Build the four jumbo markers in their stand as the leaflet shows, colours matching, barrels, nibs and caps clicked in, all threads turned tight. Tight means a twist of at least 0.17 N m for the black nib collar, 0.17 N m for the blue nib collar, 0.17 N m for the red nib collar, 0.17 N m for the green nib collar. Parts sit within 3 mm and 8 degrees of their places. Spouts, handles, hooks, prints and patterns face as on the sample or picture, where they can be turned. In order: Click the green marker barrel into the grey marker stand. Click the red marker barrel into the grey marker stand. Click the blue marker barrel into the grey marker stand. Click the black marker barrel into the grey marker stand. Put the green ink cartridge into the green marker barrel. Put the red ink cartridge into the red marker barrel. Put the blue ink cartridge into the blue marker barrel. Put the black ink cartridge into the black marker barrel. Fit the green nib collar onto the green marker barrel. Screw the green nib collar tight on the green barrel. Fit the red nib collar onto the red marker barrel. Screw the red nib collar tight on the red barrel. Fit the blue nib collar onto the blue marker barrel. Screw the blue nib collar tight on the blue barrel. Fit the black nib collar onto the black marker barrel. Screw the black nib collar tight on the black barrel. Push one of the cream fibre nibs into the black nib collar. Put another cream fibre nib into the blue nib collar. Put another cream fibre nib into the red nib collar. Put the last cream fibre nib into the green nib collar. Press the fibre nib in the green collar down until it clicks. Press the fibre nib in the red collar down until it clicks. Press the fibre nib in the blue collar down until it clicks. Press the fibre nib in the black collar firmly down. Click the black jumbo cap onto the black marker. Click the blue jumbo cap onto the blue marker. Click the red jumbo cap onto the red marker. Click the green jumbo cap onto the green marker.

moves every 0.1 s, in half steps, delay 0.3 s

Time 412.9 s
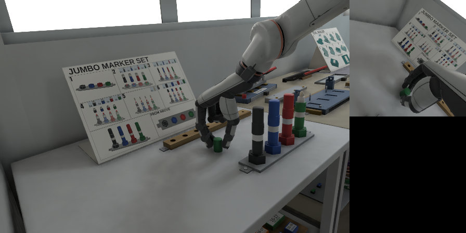C518 R523571401500600500418500558019t521543677i534585678m509583678r486557594l470555585e617464317

Rt502521493i498489496m499491495r500500496l501501496
Rt503525492i497487496m499489495r500500496l501501496
Rr500501496
Ri497487495r500501496l500501497
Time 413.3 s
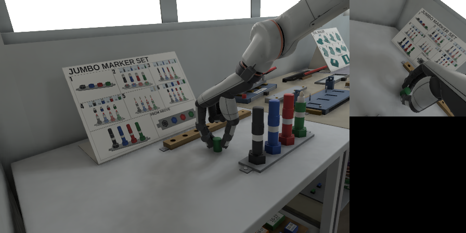C518 R523571401500600500418500558015t521547676i534583678m509583677r486557589l470556580e617464317

Rr499501496l500501497
R501490498
R503478500t502524492r499501497l500501497
R507458500
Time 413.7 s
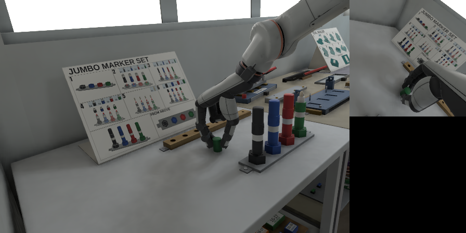C518 R523571401500600500418500558014t521548676i534584678m508583677r486558583l470558575e617464317

R516440502
R535426507t503526491i497486495m500488495r500502499l500501499
R559420512t503527490i497485494
R579422515t503531489i497483494m500486494r500502499
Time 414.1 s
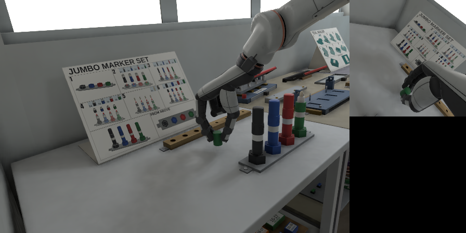C518 R525563401500600500418500558014t521548676i534584678m508583677r486558581l469559573e620463314

R592426517t504534486i497481493m499484492
R598434519
R606440520498498499500
R610446520
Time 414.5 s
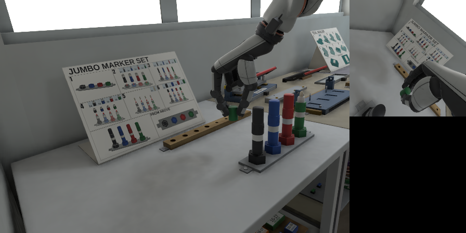C518 R541546404499600501419499558014t521548676i534583678m509583677r486560580l469560572e628463305

R609450522
R604456521
R598464519
R585476517
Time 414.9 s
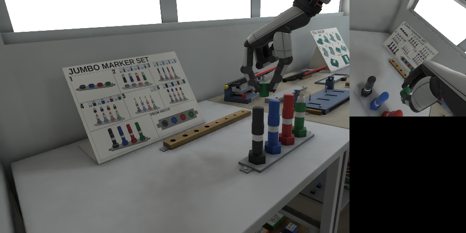C518 R561535407498600501418498557013t521549676i535583678m508583677r486561580l469560572e630463298

R569490515
R543506510
R522512504
R509510502
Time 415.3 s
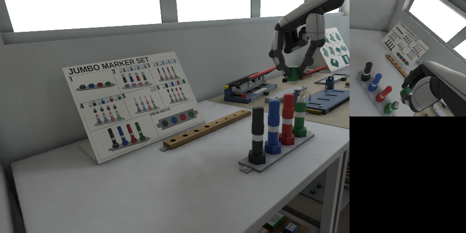C518 R582529411499600501418498557013t521549676i535583678m508583677r486561580l469560572e628464294

hold
hold
hold
R500508497
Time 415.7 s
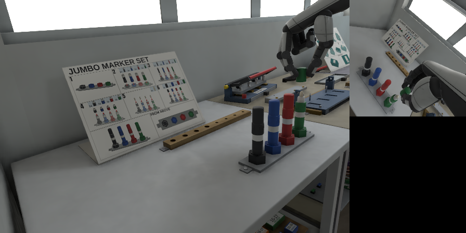C518 R585530412500600500418500557013t521549676i535583678m508583677r486561580l469560572e628464295

R502520494
R503534492500502503500
R503542492
R504538495
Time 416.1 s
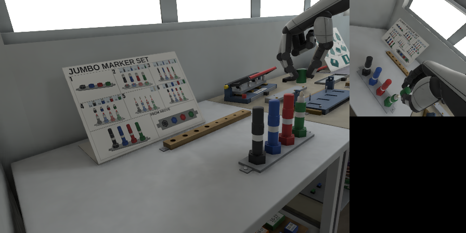C518 R585533412500600500418500557013t521549676i535583678m508583677r486561580l469560572e628464295

R501528498
R501518498
R500512500
R500506500t503532487i495480492
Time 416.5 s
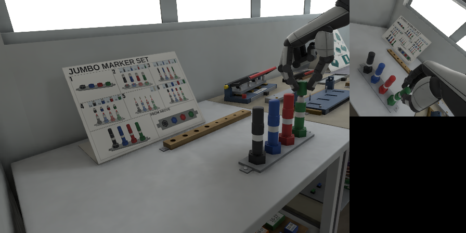C518 R585540411499600500419499558013t521549676i535583678m508583677r486561580l469560572e628464294

hold
R503500500
hold
hold
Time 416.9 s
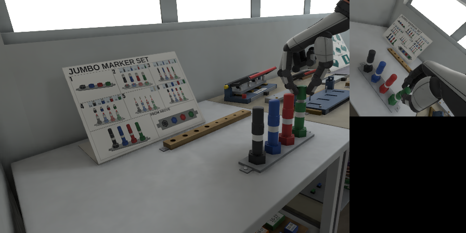C518 R585543411499600500419499558013t521549676i534584678m508583677r486561580l469560572e628464294

R501504498
R501512498
R503518500
R503518500
